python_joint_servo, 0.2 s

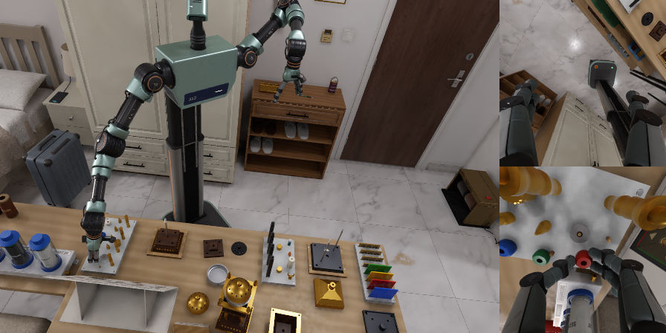R joints 2 43 44 39 -59 -3, 294 -665 52, -8 -17 -98, 91 -41 0, 18, tips 0 -18 145, 12 16 147, -12 18 147. L joints 14 125 138 -55 76 -51, 315 326 581, 0 0 -100, 0 -100 0, 126, tips 0 75 145, 12 -74 147, -12 -74 147. Torso joints 942. Base. Camera 1280 -697 1377, -56 49 -67, 59 80 9
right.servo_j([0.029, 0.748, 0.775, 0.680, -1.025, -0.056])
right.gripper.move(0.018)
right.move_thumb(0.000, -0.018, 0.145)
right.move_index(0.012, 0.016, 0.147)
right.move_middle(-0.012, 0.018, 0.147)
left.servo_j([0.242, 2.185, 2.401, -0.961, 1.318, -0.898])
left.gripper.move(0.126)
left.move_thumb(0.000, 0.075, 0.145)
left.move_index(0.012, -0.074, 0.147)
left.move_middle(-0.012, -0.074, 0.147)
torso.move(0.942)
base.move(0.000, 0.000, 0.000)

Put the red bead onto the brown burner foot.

right.servo_j([-0.144, 0.836, 1.049, 0.750, -1.100, 0.036])
right.gripper.move(0.003)
right.move_thumb(0.000, -0.012, 0.143)
right.move_index(0.012, 0.013, 0.145)
right.move_middle(-0.012, 0.013, 0.145)
left.servo_j([0.246, 2.178, 2.402, -0.964, 1.324, -0.895])
